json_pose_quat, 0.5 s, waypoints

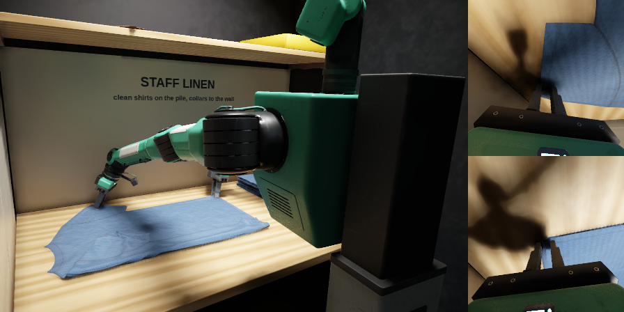R 780 -24 15, -6 17 -98, -99 -12 4, 18. L 832 460 17, 15 40 -90, -91 42 3, 18. Base. Camera -488 525 493, 87 -44 -21, -44 -90 4
{"right": {"position": [0.780, -0.024, 0.015], "rotation": [0.043, -0.745, 0.661, 0.079], "gripper": 0.018}, "left": {"position": [0.832, 0.460, 0.017], "rotation": [0.175, -0.524, 0.823, 0.131], "gripper": 0.018}, "base": [0.000, 0.000, 0.000]}

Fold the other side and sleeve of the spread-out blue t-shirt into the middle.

{"right": {"position": [0.773, -0.025, 0.013], "rotation": [0.046, -0.745, 0.660, 0.079], "gripper": 0.003}, "left": {"position": [0.826, 0.464, 0.013], "rotation": [0.174, -0.523, 0.823, 0.133], "gripper": 0.004}}
